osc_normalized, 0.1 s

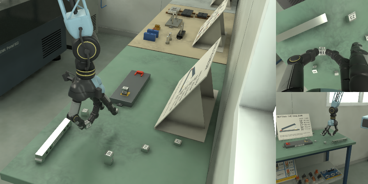R 619 -61 80, 0 0 -100, 68 73 0, 17, tips 0 -21 175, 30 103 173, 0 20 177, -30 109 170. Base. Camera 689 -922 709, 10 86 -51, 99 -7 8

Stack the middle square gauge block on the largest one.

[0.038, 0.077, 0.014, 0.000, 0.000, 0.014, 0.97, 0.000, 0.000, 0.000, 0.000, 0.000, 0.000, 0.000, 0.000, 0.000, 0.000, 0.000, 0.000, 0.000, 0.000, 0.000]
